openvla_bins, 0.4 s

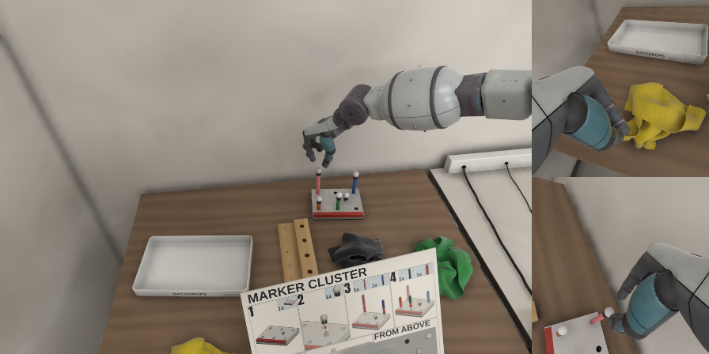R 167 -56 1189, 10 76 64, -71 -40 58, 14, tips 21 34 153, 23 83 155, 8 55 92. L -211 461 782, 43 59 68, 57 40 -71, 0, tips 13 -51 152, 27 -55 152, 6 -65 157. Base. Camera 931, -6 -74 -66

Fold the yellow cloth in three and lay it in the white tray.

128 128 128 128 128 128 32 128 128 128 128 128 128 128 128 128 122 97 110 130 129 137 0 128 128 128 128 128 128 128 128 128 128 128 128
